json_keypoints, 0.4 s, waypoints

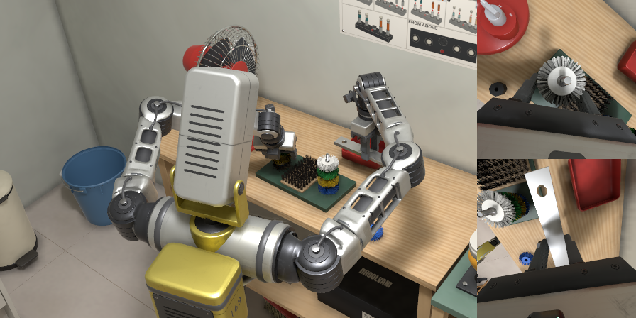R 575 -173 126, 0 0 -100, 95 -32 0, 31. L 565 86 64, 49 10 -87, 20 -98 0, 68. Base. Camera -787 -562 1247, 68 40 -62, 42 -90 -11
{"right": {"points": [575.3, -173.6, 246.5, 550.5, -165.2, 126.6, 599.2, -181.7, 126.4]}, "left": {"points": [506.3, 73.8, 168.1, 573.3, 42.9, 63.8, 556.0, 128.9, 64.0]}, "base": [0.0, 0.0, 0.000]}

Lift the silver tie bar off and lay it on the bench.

{"right": {"points": [581.6, -214.1, 163.3, 571.6, -211.2, 43.3, 590.6, -217.6, 43.3]}, "left": {"points": [511.6, 76.3, 165.4, 579.1, 44.6, 61.7, 562.3, 130.6, 61.5]}}
